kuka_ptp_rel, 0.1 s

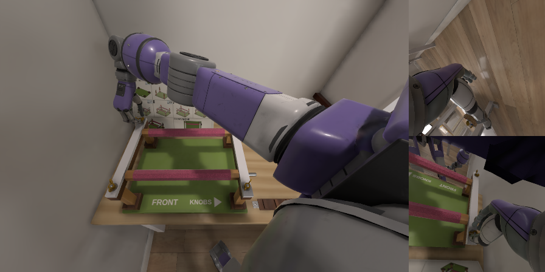R joints 107 8 -69 22 95 -97 -103, 614 -114 965, 9 -16 -98, -46 87 -18, 17, tips 15 31 124, 23 63 125, 6 63 125, -10 40 66. L joints 15 26 -95 31 98 -33 74, -195 247 483, -65 -65 -40, 31 -70 64, 96, tips 15 12 123, 21 -106 124, 4 -106 125, -13 -107 122. Torso joints 446. Base. Head -40 50. Camera 139 -49 1326, 49 -42 -76, -64 -76 0

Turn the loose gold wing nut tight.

R: PTP_REL {A1 -1.45, A2 3.10, A3 0.87, A4 6.47, A5 -0.23, A6 2.79, A7 8.53}
R: GRIP(16.7)
L: PTP_REL {A1 -0.05, A2 -0.08, A3 0.13, A4 -0.23, A5 0.14, A6 -0.04, A7 -0.30}
